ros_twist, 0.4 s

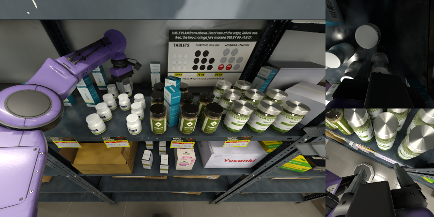R 305 -394 1300, 43 31 -85, 58 -82 0, 82. L 628 187 1264, 0 0 -100, 87 -50 0, 47. Base. Head 0 40. Camera 135 0 1552, 77 0 -64, 0 -100 0

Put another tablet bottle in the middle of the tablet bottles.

right_twist: {linear: {x: 0.000, y: 0.000, z: 0.000}, angular: {x: 0.00, y: 0.00, z: 0.00}}
right_gripper: {position: 0.082}
left_twist: {linear: {x: -0.002, y: -0.001, z: 0.008}, angular: {x: 0.00, y: 0.00, z: 0.00}}
left_gripper: {position: 0.043}
cmd_vel: {linear: {x: 0.000, y: 0.000}, angular: {z: 0.000}}
head: {pan: 0.00, tilt: 0.00}
